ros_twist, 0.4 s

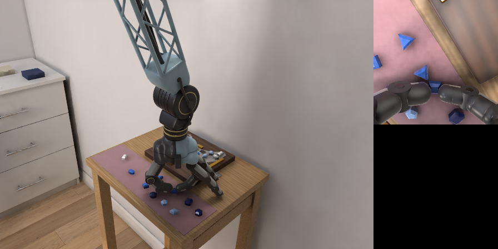R 655 3 891, 0 0 -100, 72 -69 0, 7, tips 0 -18 158, 30 119 161, 0 13 160, -30 118 163. Camera 155 -405 1449, 70 53 -48, 61 -79 3

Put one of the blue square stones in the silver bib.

twist: {linear: {x: 0.004, y: 0.002, z: 0.047}, angular: {x: 0.00, y: 0.00, z: 0.04}}
gripper: {position: 0.000}
thumb: {thumb_x: 0.000, thumb_y: 0.000, thumb_z: 0.000}
index: {index_x: 0.000, index_y: 0.000, index_z: 0.000}
middle: {middle_x: 0.000, middle_y: 0.000, middle_z: 0.000}
ring: {ring_x: 0.000, ring_y: 0.000, ring_z: 0.000}
